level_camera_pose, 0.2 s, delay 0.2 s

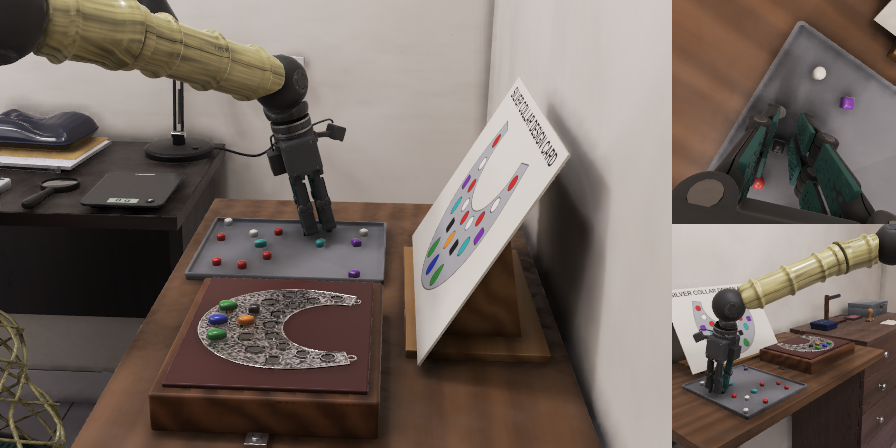R -28 507 1385, 24 97 5, 20 0 -98, 21. Base. Camera 1380, 0 35 94, 100 -1 0
R493627596524597505520500402021 B500500500

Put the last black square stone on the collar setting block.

R493627596524597505520500402008
